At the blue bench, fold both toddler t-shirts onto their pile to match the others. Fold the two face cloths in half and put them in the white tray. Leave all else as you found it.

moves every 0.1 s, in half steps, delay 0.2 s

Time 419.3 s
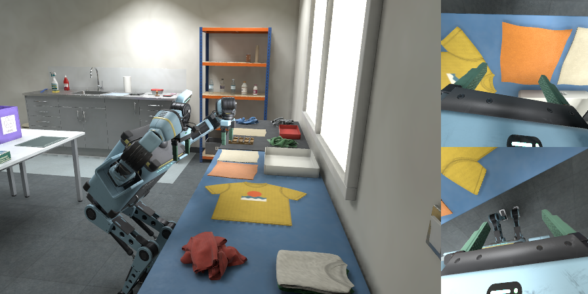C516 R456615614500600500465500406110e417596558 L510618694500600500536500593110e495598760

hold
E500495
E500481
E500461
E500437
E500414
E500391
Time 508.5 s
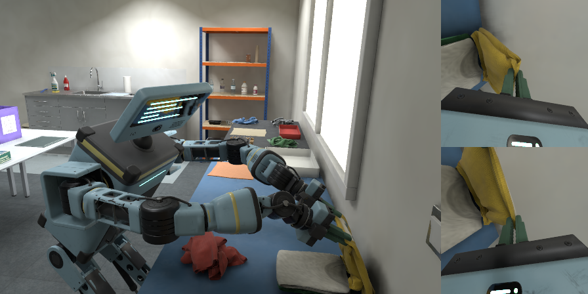C516 R586621449589546499545412488007e462597431 L590621478578546458545412488006e518594572

R462528506502500506500 L465528506503500508500e502496513
R465530506502502506500 L465528506500500507500e503500515
R465532506502502509500 L465528506502500506500
R464532504502500509500 L466530508503500508500
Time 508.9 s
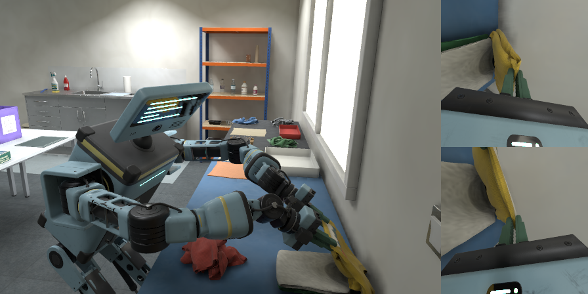C516 R577627450587550499549414487007e457598424 L582627479576550459550414487006e519594576

R465528503503500508500e480500480 L465528506502500509500
R465532503503500508500 L465530506503500508500
R465530506502500509500 L466530505502500506500
R465534506502500509500 L468532506502500509500
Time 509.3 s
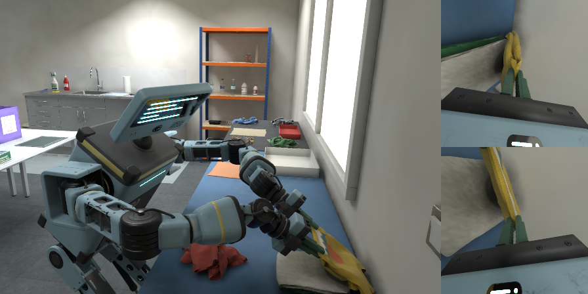C516 R570632451584554500554417486007e453600420 L575633481573555459554417486006e520596579

R465532506502500509500 L468532506502500509500
R466532505502500509500 L466530505503500508500
R466532505502502509500 L466530505503500508500
R466532505502502506500 L465530506502500506500
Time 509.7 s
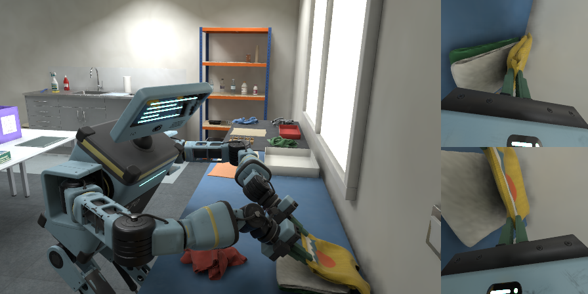C516 R563639452581559501559420485006e450602416 L568639482570559460559420485006e520598580

R465530506502500506500 L465530506502500506500
R462528506502500509500 L465526506502498509500e500502500
R462526506502500509500 L463524507502498509500
R463522507502500509500 L463522507503500508500
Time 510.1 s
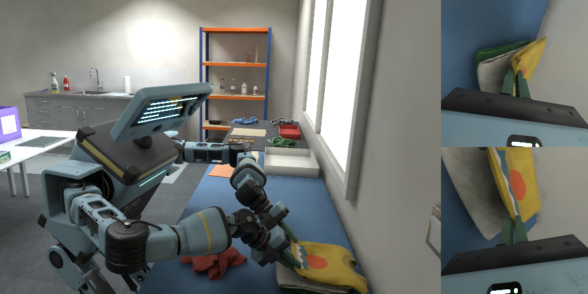C516 R554647454577564501563424484006e446604413 L559647483567564461563424484006e521601581

R469516505 L470518507502500506500
R480510503501500504500 L478510504501500504500
R490506500 L490506503
hold
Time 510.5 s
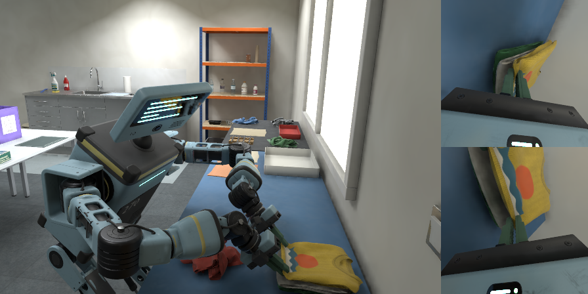C516 R547651455574567502567427483006e443605410 L552651485564567462567427483006e521602582

L500502500
hold
R498502501 L498502501
R491504502e494494495 L492504503
R487506502500500500512 L487508502501500502512
R488504501 L487506502
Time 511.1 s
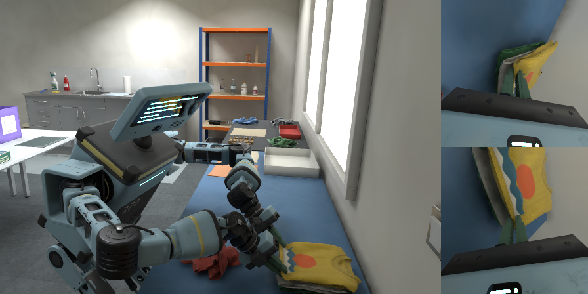C516 R546651455573568502567428483006e442605410 L551651485563568462567428483006e521602582

R493504500500500500520 L491502502500500500514
R496500501 L496498501
R491496502 L493496500
R481492504 L481492501
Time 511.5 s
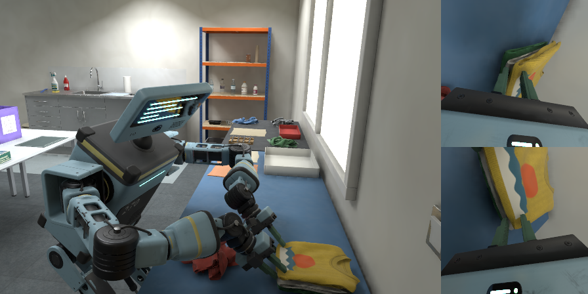C516 R544652455573568502567428483030e441605409 L548652485563568462567428483030e521603582

R470488507501500502500 L468488504
R459482508501500504500 L458482506501500504500e500480503
R449474508503500508505 L450474509502500509505
R443460507504500512500 L445458513502500513500
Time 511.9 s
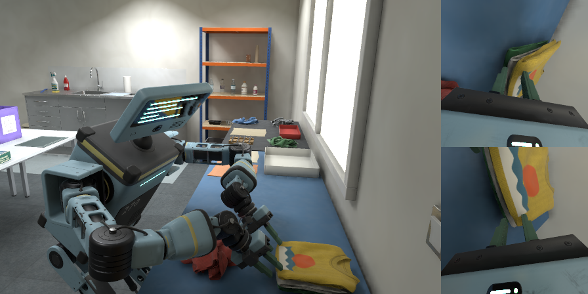C516 R540651456573568502567428483030e438605407 L544651486563568462567428483030e521602582

R443446500505500516505 L446446517505500516505
R447432489505500521500 L451432528507500520500
R449424478507500522505 L458424538507500522505
R454414472507498522500e482476493 L466416545505500524500e496448538
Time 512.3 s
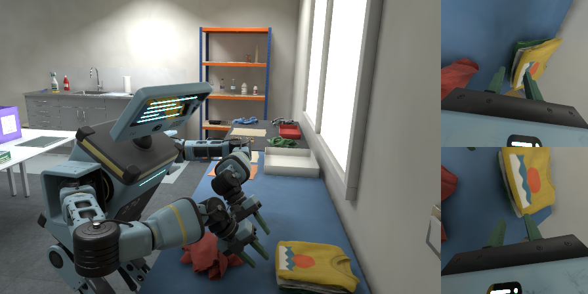C516 R529644457569573504572433481039e432599404 L534644488558573463572433482039e521596584

R457410465507498522500 L472412550505500524500
R461416457508500524500e472440498 L480412554507500522500
R469418451507500522500 L485418558507500522500
R474426447507500522500 L491428559505500524500
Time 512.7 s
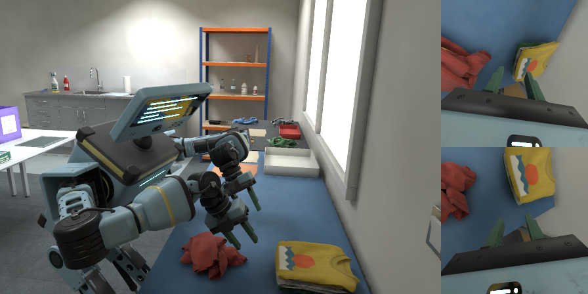C516 R518624451554584507583448479044e426592401 L525624499543584467583449479045e520585591

R479444451507500522500 L497442554505500521500
R490466470502500513500 L499466533504500512500
L500488510501500504500
R500500497500500500500
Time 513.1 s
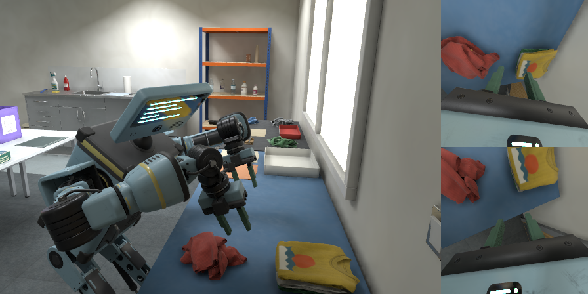C516 R512609439539591512590464476044e423582402 L523609511529591471590464477045e518579600

hold
R500500500
hold
R496506505501500502500
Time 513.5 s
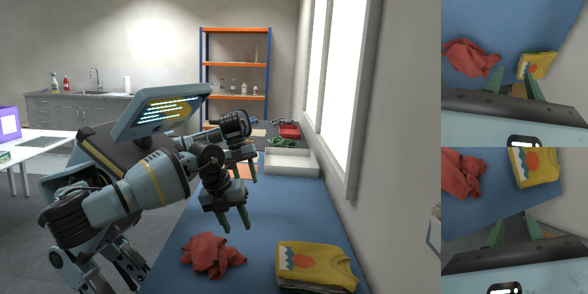C516 R511607438538592512591466476044e423582402 L523607512527592471591466477045e518579601

R487518512504498505500
R477534522504496509504
R470546530505494511500e492514493
R466554532507494512500e490512493
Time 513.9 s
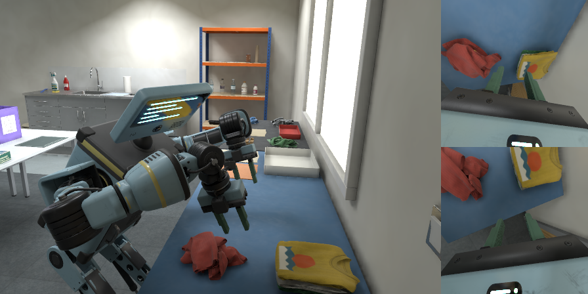C516 R510609439536592513592468476044e423583402 L523607512527592471591466477045e518579601

R468556531509496513500
R472558530509496513505
R477558529508494514500
R481560529508494514500
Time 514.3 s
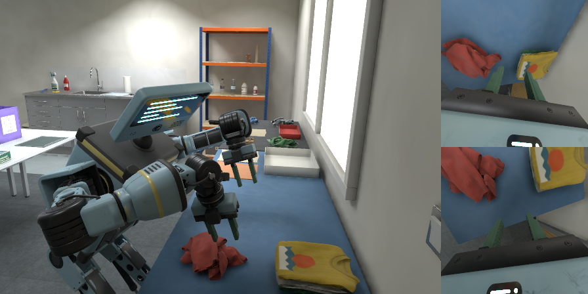C516 R503620446527594519595477479048e421586400 L523607512527592471591466477045e518579601

R485560526509494513500
R488560524508496511500
R492562523507498510500e511520502
R494564522507498510500e512518503
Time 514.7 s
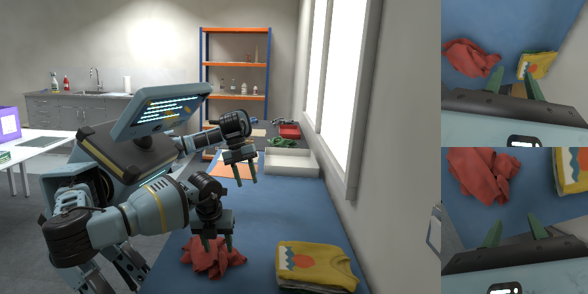C516 R499632452518595525597487481053e422592400 L523607512527592471591466477045e518579601

R495564521507498510500
R497556517506498508500
R498542511505498506500
R498526507
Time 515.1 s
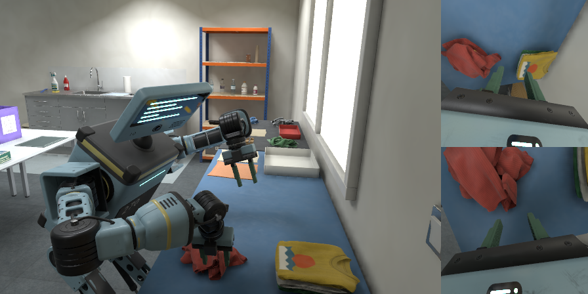C516 R497647457509595531598497483053e425597400 L523607512527592471591465477045e518579601

R500510503
hold
hold
hold
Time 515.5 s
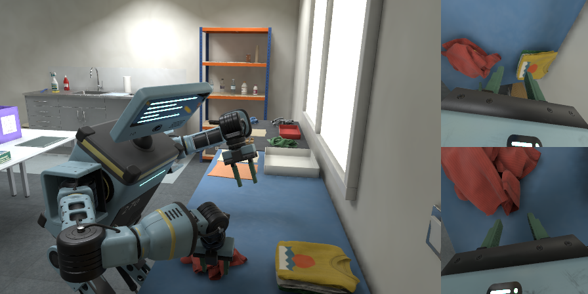C516 R496654459506594534599500484053e426600401 L523607512527592471591466477045e518579601

R500506503
R501512504
R500520507
R502524509
R502526509
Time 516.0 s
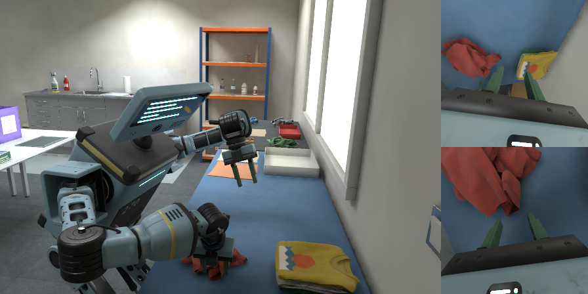C516 R497655460506594534599500484053e427601401 L523607512527592471591466477045e518579601

R502524509
R502524509
R500524510
R500520507
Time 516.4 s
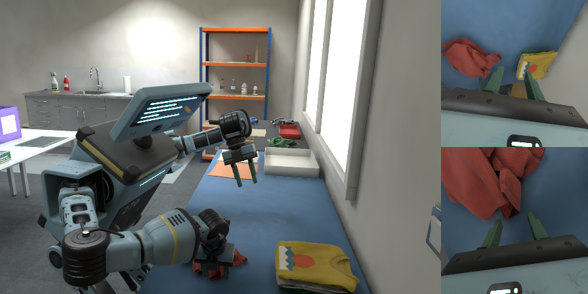C516 R497660462506594534599500484053e428603402 L523607512527592471591466477045e518579601

R501514504
hold
hold
R500502500500500500495
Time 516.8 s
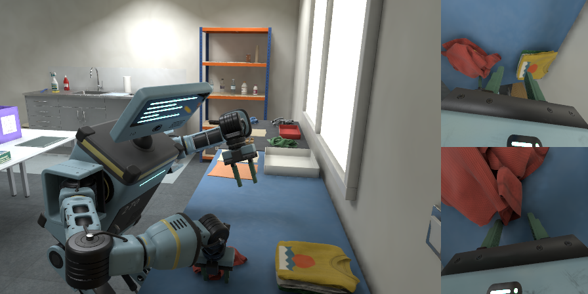C516 R497664463506594534599500484053e429605402 L523607512527592471591466477045e518579601

hold
R498502501500500500495
hold
R498502501500500500495e500496500
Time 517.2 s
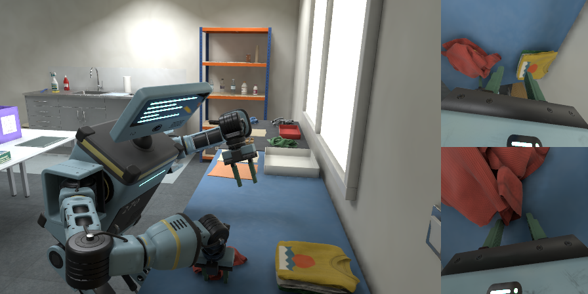C516 R497664463506594534599500484049e429605402 L523607512527592471591465477045e518579601

R497502502e500494500
R497502502500500500495
R495502504
R498502504500500500492
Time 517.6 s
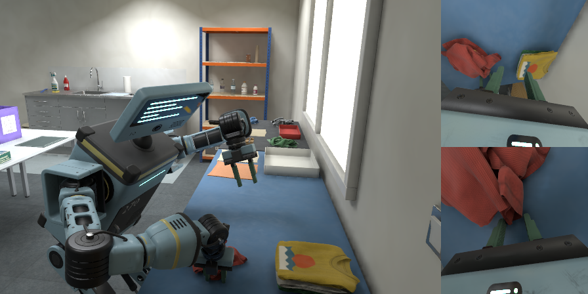C516 R497664463506594533599500484039e429604402 L523607512527592471591465477045e518579601

R498502504
R498502504500500500496
hold
R497502502503500500495
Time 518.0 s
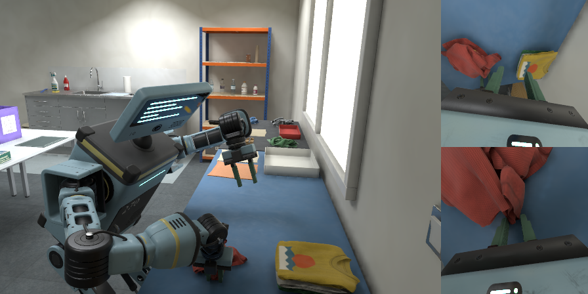C516 R496664464506594533599500484026e429604402 L523607512527592471591466477045e518579601

R495502504
R495502504500500500494
hold
R497502502500500500495
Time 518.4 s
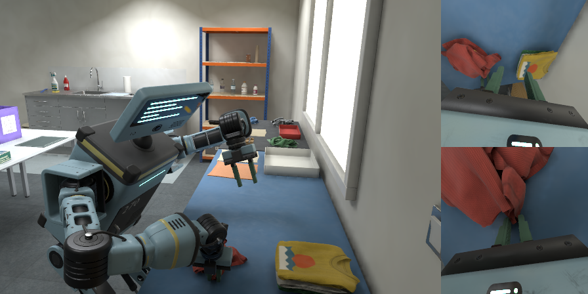C516 R496664464506594534599500484017e428604402 L523607512527592471591466477045e518579601

R495502504500500500495
R497502502
R495502504
hold
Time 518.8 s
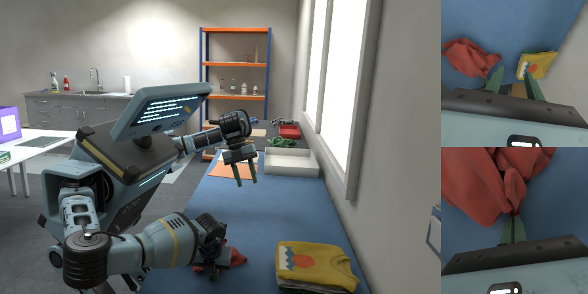C516 R495664465506594533599500484003e428604402 L523607512527592471591466477045e518579601

hold
hold
hold
R501488502
R501470502
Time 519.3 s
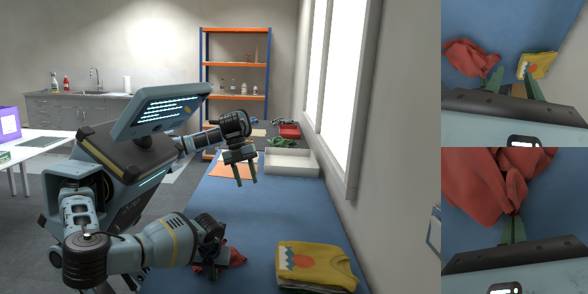C516 R494664465506594533599499484003e428604401 L523607512527592471591466477045e518579601

R503450500
R504442499
R504438499e501466502
R503438500
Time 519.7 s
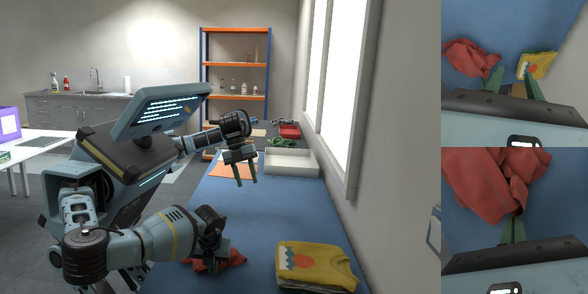C516 R494657465506594533599500484003e428602402 L523607512527592471591466477045e518579601

R502438503503500498500
R502440506506502495500
R503440510510502493500
R503442515511500492500
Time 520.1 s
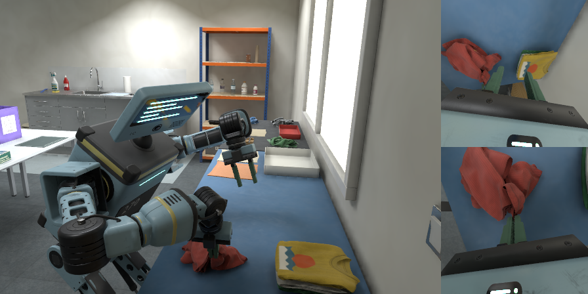C516 R495643465507593535599499483003e428596402 L523607512527592471591466477045e518579601

R505442521511500492500
R505442526510502490500e496482501
R505442531512502489500e497476502
R505444534512502489500e500482503
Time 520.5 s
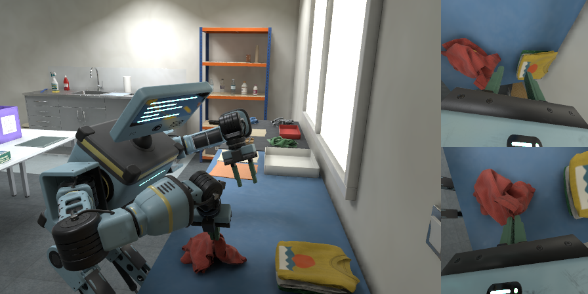C516 R496632468512590541598495482003e426593401 L523607512527592471591466477045e518579601

R506444538510502490500
R507446540511500492500 L500500500
R504458532510500493500
R504472522506500495500
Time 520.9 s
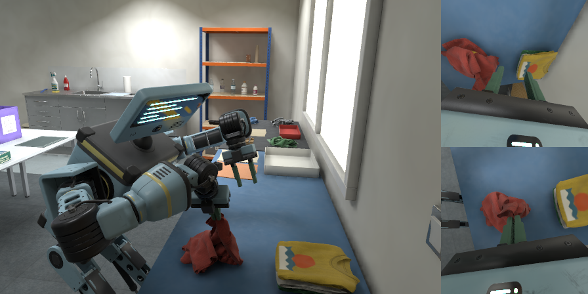C516 R497617477521585549597488480003e427589402 L523607512527592471591466477045e518579601

R501486512503500498500
hold
hold
hold
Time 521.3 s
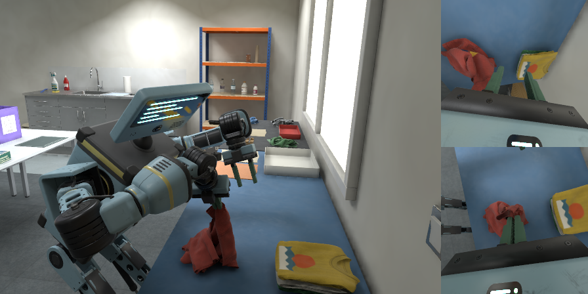C516 R498612481523582552597486479003e428588403 L523607512527592471591466477045e518579601

hold
hold
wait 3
R502482503505504496500 L501500504496498501500
R506460508511506495500 L504498509493494500500
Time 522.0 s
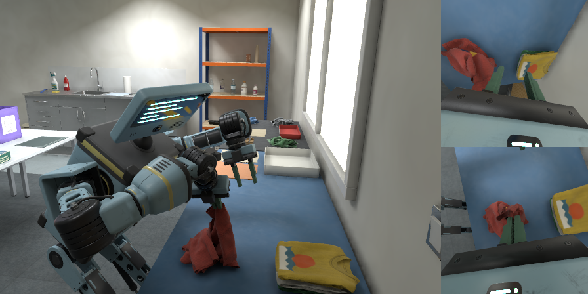C516 R498612481523582552597486479003e428588403 L523607512527592471591466477045e518579601

R509442513515508494500e493482500 L505496514488490501500
R512432516520510493500 L506496515484490502500
R513426515521512492500 L507496517483488500500
R515424514521512492500 L507498517483488500500
